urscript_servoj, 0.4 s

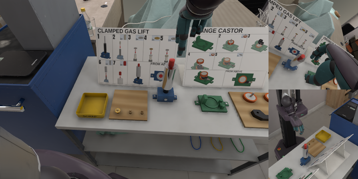R joints 18 9 -8 100 31 43 -51, 519 -138 355, 0 0 -100, 99 13 0, 50, tips 15 14 124, 23 77 125, 6 81 125, -10 40 66, -22 39 60. Torso joints 672. Camera 111 -148 594, 61 25 -75, 34 -94 -3
servoj([0.3218, 0.1558, -0.1446, 1.7419, 0.5466, 0.7564, -0.8986])
rq_move(123)
set_thumb([0.015, 0.014, 0.124])
set_index([0.023, 0.077, 0.125])
set_middle([0.006, 0.081, 0.125])
set_ring([-0.010, 0.040, 0.066])
set_little([-0.022, 0.039, 0.060])
set_torso([0.672])

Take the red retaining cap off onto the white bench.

servoj([0.3366, 0.3934, -0.0547, 1.6267, 0.6901, 0.6737, -1.1027])
rq_move(160)
set_thumb([0.015, 0.021, 0.124])
set_index([0.023, 0.071, 0.125])
set_middle([0.006, 0.073, 0.125])
set_little([-0.021, 0.039, 0.060])
